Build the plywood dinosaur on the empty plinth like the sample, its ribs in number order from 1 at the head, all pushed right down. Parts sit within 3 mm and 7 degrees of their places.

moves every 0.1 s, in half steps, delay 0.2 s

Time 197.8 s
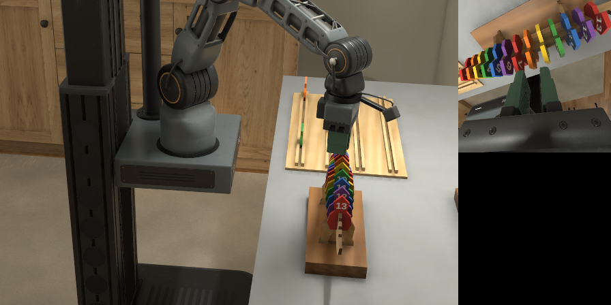C527 R559672590499600499465499406022e503600649

R503518599500524500500
R501518606500522500500
R500518609502522499500
R500520609502522499500
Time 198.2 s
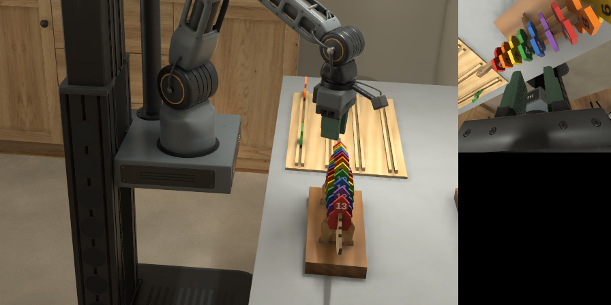C527 R560674612499600500450499414026e497596659

R501520610501522502500
R501520610501524502500
R503520609502524499500
R501520610502524499500
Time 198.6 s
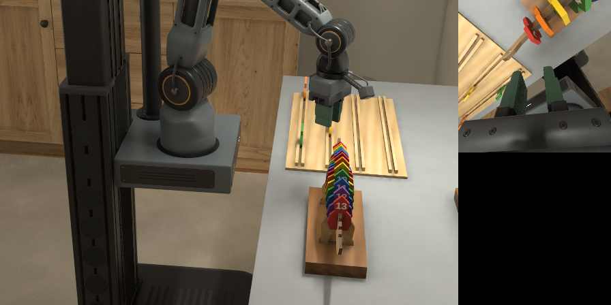C527 R560678636499600500436499423026e491594667

R501520610503524500500
R503520612503524500500
R503520612502524499500
R503518612502524499500
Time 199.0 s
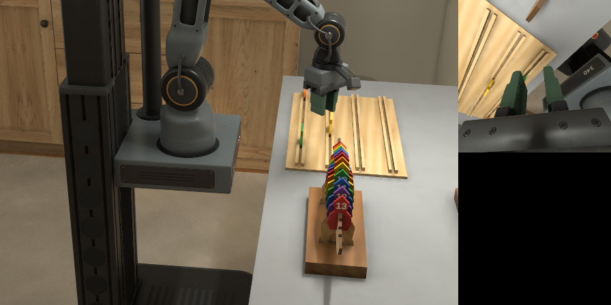C527 R560682659499600500423499436026e487593671

R502520610501524502500
R501520610503524500500
R503520612502524499500
R503520612502524499500
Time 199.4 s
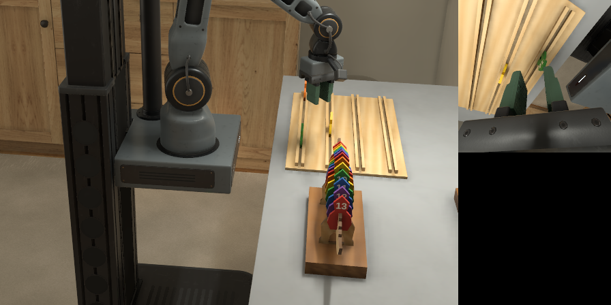C527 R560686686499600500412499453026e490593674

R503520612503524500500
R501520613503524500500
R501520613501522502500
R503520612500522500500
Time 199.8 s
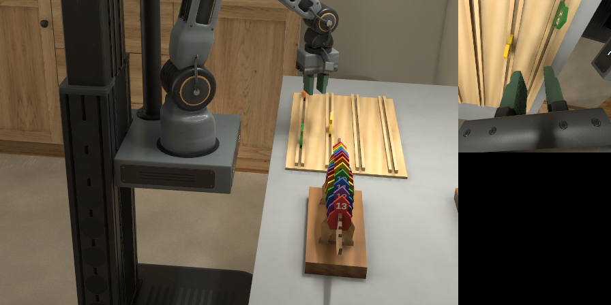C527 R561689707499600500405499468026e495595679

R503520612500524500500
R501518610502524499500
R501520613503524500500
R503520612503524500500
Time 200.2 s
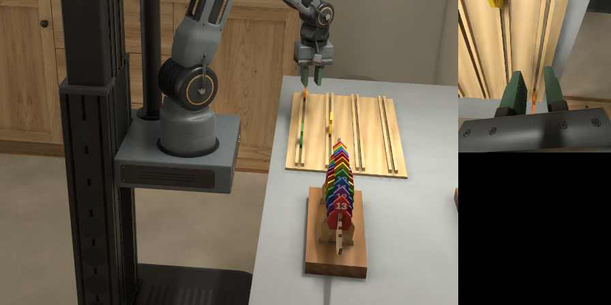C527 R561693730499600500401499485026e503598689

R503520609500524500500
R501520603500522500500
R502516580502516499500
R501510552502510499500
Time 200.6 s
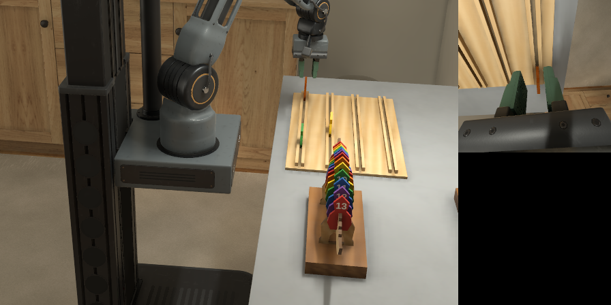C527 R561696754499600500400499503026e510605702

R502506523
R501504509501502502500
hold
hold
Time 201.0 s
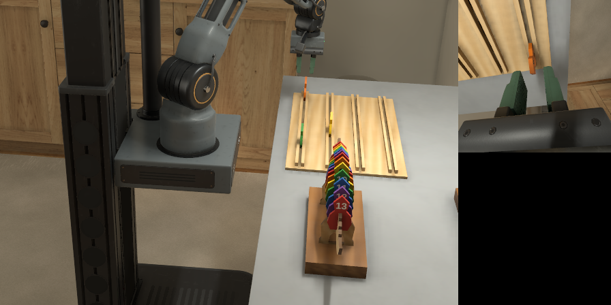C527 R561699766500600500401500511026e512610710

R503512500499500498489
R504522499
R506532501
R504536499
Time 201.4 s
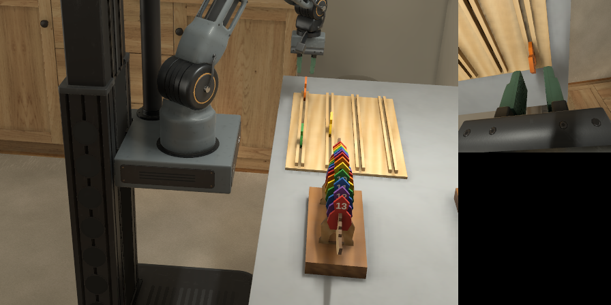C527 R561699767500600500401500512026e513611710

R503532500
R500526500
hold
R500506500
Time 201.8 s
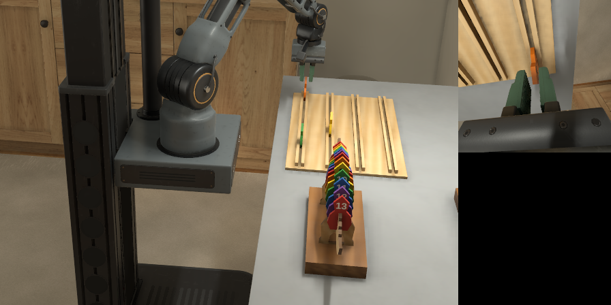C527 R562706767500600500401500512015e515613712

R500502500
R500502500502500499485
hold
R500500500500500500500
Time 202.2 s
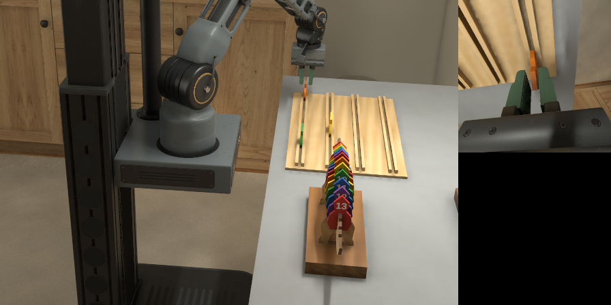C527 R562707767500600500401500512015e515614713

R500502500
hold
hold
hold
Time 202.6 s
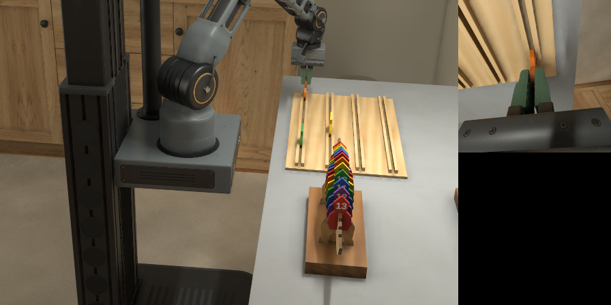C527 R562707767500600500401500512006e515614712

hold
R500494500
R500478500
R500452500
R499424498
R498412487500498500500
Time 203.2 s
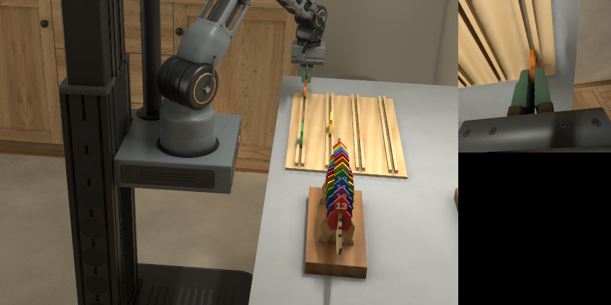C527 R562704767500600500401500512006e514612711

R497414465500492500500
R498436437500486500500
R497464411498482501500
R496482396498478501500
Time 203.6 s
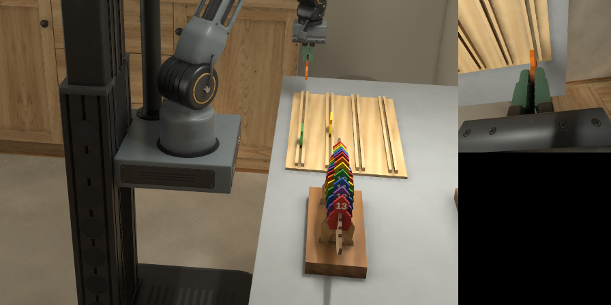C527 R562687763501600501400500509006e509606705

R495486395498478501500
R495486392500478500500
R495486392499476498500
R495486392497476500500
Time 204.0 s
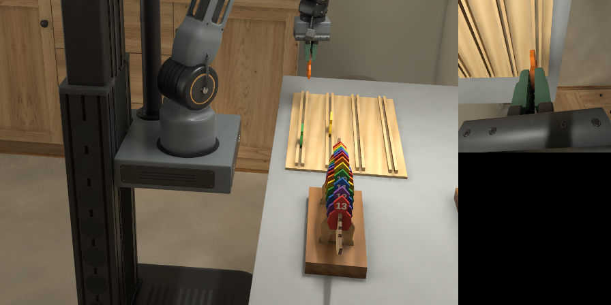C527 R561681743500600501400500494006e502598692

R495488392497478500500
R495488392500478500500
R495486392500478500500
R495486392498476501500
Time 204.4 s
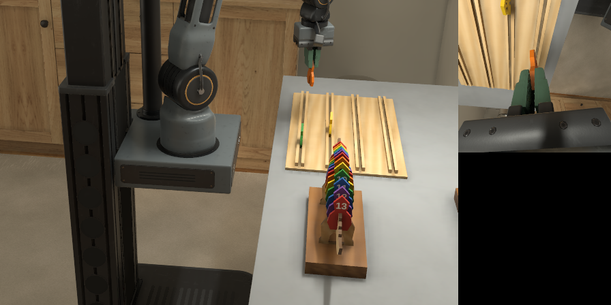C527 R559677720500600501403500477006e493594680

R495486392497476500500
R497486391497478500500
R497486391497478500500
R495486392498476501500
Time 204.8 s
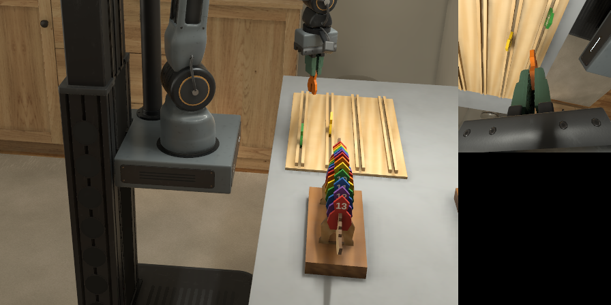C527 R558674697500600501408501461006e483593673

R494486390498476501500
R497486391497478500500
R497486391497478500500
R497486391497478500500
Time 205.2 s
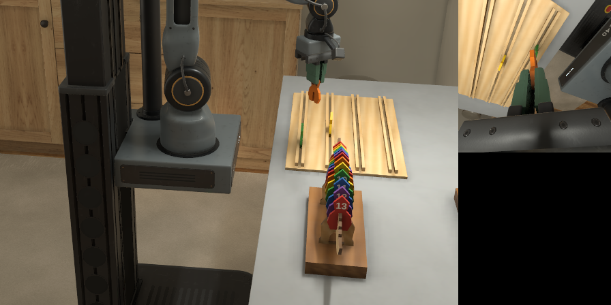C527 R556670671500600501417500444006e477593673

R494486390498476501500
R496486389498476501500
R497488391497478500500
R497486391497478500500
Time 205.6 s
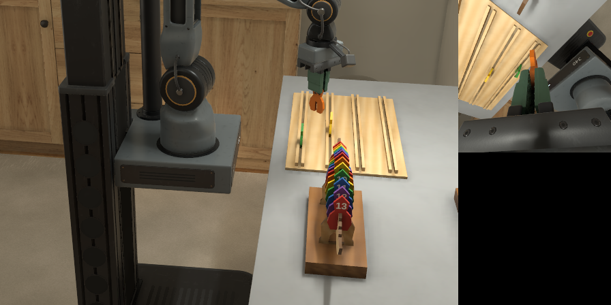C527 R555666648500600501428500431006e479593673

R495486392498478501500
R496486389500476500500
R496488389500476500500
R494488390497478500500
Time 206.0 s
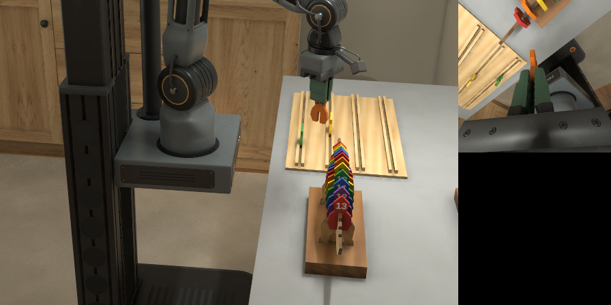C527 R554663628500600500439500421006e484593670

R495488392497480500500
R496490396498480501500
R496494406498480501500
R497498408498478501500
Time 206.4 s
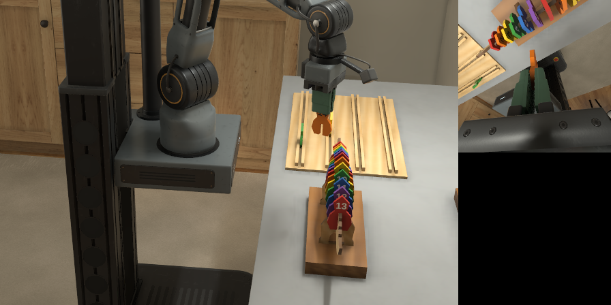C527 R553659604500600501453501412006e492595661

R497502401500478500500
R496510399500478500500
R494516408499478498500
R496520414497480500500
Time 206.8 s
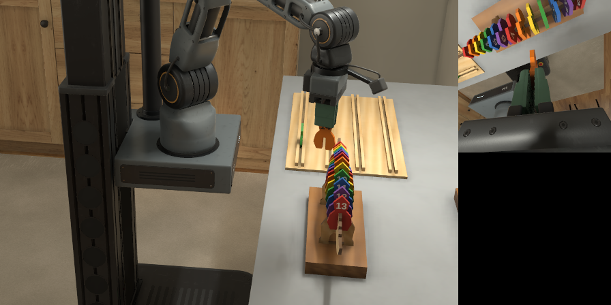C527 R552658584499600501468501405006e499599648

R498526410497482500500
R497528418498486501500
R496522441500490500500
R498512467499492498500
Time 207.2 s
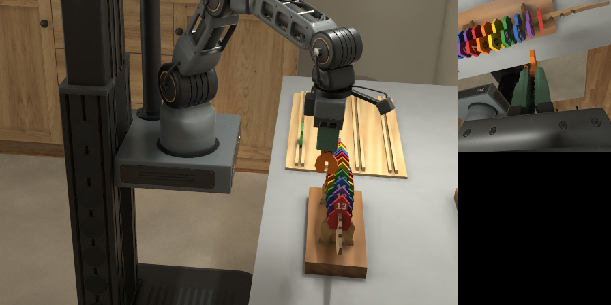C527 R551661564500600500482500402006e505607634

hold
hold
hold
R500504500
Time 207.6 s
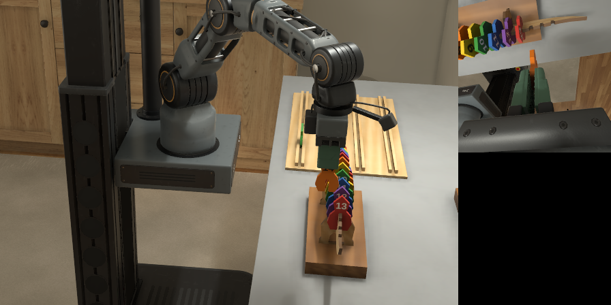C527 R550664555500600500488500401006e506612628

hold
R501504502
hold
hold
hold
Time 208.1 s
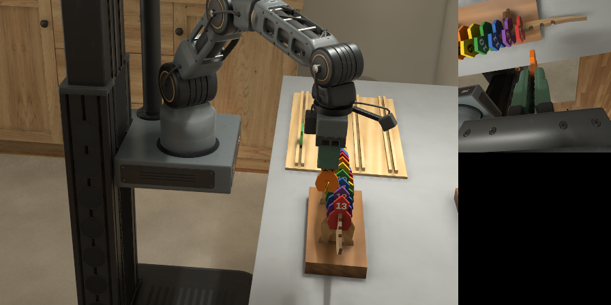C527 R550664555500600500488500401006e507612628

R509512499
R518526497501500502500
R531544495500500503500
R536556496500500503500
R530558498
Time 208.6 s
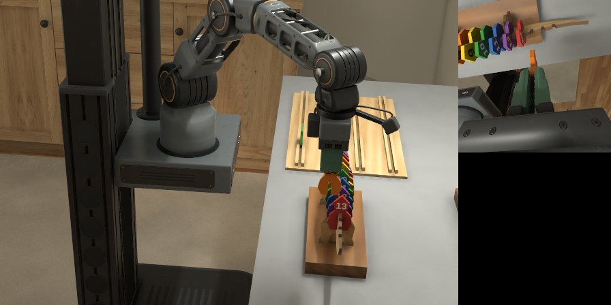C527 R552667555499600500488500401006e508614627

R518550497
R506540498
R503534500
R498532501
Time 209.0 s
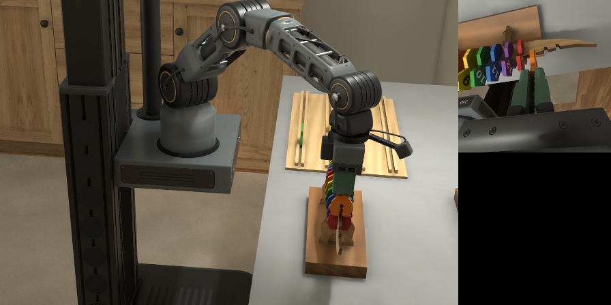C527 R558678554498600500488500401006e512619624

R500532500
R500532500
R500540500
R498544501
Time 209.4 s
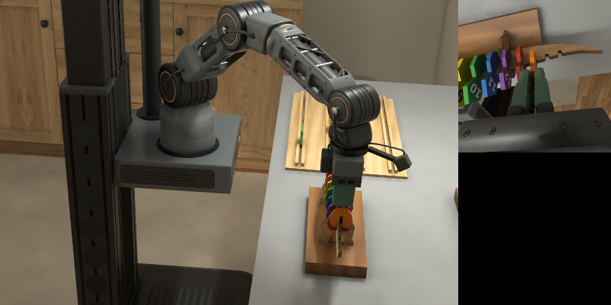C527 R558683554499600500488500401006e513620623

R498538501
hold
hold
hold
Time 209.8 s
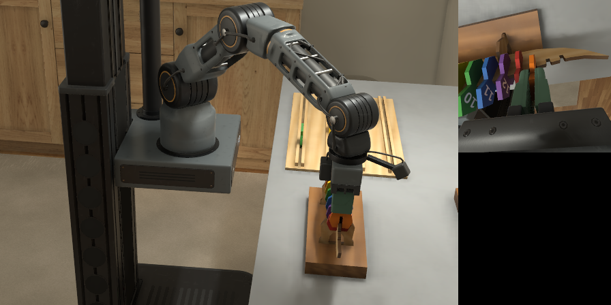C527 R558688554499600501488501401006e513621622

R501518502
hold
hold
hold
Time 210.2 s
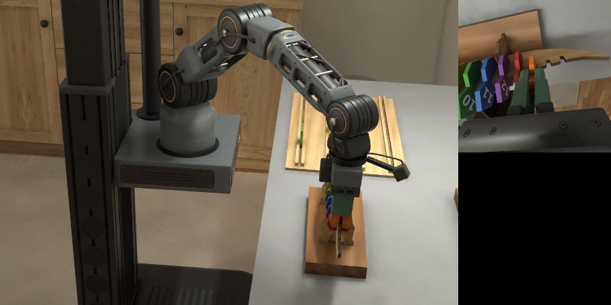C527 R558688554499600501488500401006e513621622

hold
hold
R500514503
R500510503
hold
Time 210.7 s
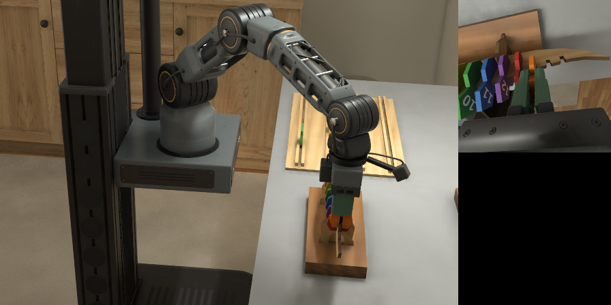C527 R558688554499600501488500401006e513621622

R500510500
hold
hold
R498508501
R498506501499500498500
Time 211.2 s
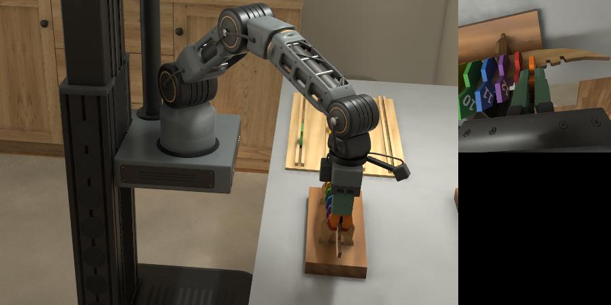C527 R558688554498600500488500401006e513621622

R498504501499500496500
R498502501
R498496501
R498492501
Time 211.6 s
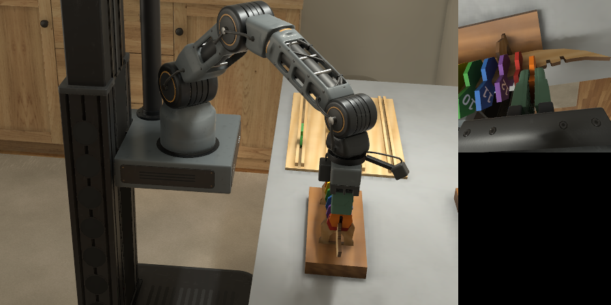C527 R558688554500600500488500401006e512620623

R499488498
R500486500
R500484500
R500480500
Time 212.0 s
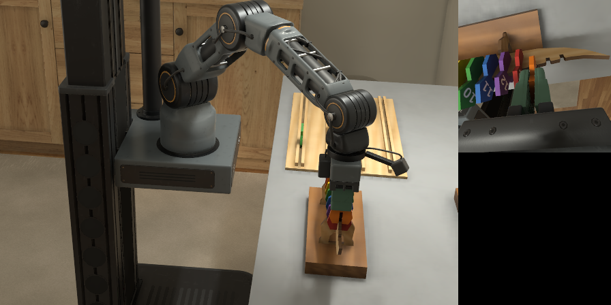C527 R558685554500600500488500401006e512619623

R500470500
R498460501
R498456501
R496458501
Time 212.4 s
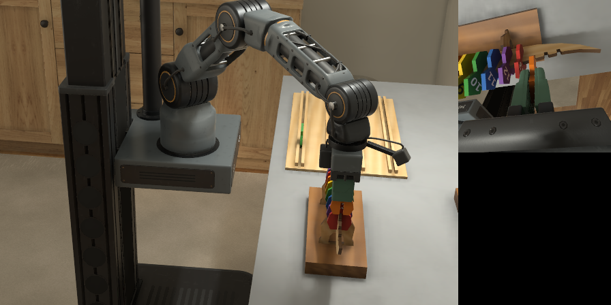C527 R558679554500600500488500401006e512618624

R480466503
R462476506
R459488505
R468498504502500499500
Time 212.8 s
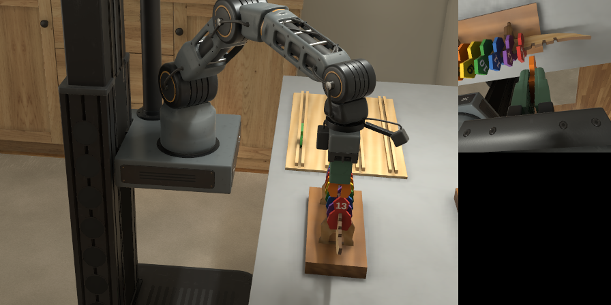C527 R555670554500600500488500401006e510616625

R481502501
R493502500500500500500
hold
hold
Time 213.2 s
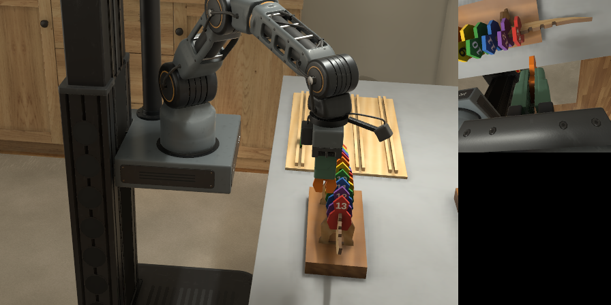C527 R549669555501600500488501401006e506612628

R512514499
R523526498
R535544497
R540554498
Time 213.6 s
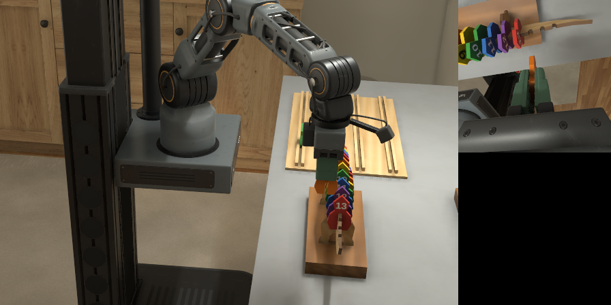C527 R551672555501600500488500401006e507614627

R530556498
R516550498
R504540499
R503534500
